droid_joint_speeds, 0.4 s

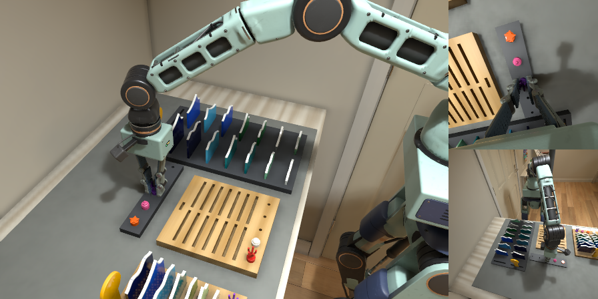R joints -16 64 4 59 -5 57 109, 649 192 46, 0 -1 -100, 100 1 0, 17. Torso joints 430. Base. Camera 308 710 688, 23 -72 -65, -94 -34 4

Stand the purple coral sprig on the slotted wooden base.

[0.00, -0.03, 0.00, 0.01, 0.00, 0.02, 0.00, 1.00, 0.000, 0.000, 0.000, 0.000]
